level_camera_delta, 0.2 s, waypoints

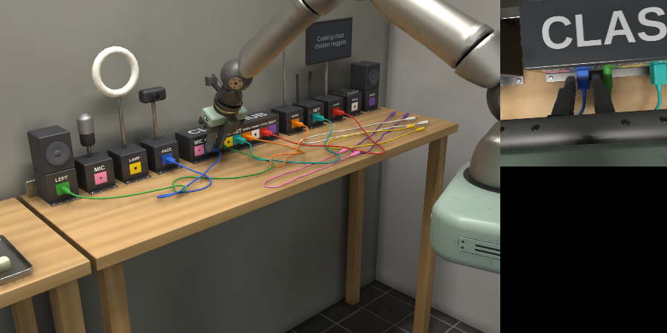R -106 456 1383, -30 88 36, 76 0 65, 21. Camera 497, -1 35 94, 100 3 0

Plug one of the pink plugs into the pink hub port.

R527470490500514501500
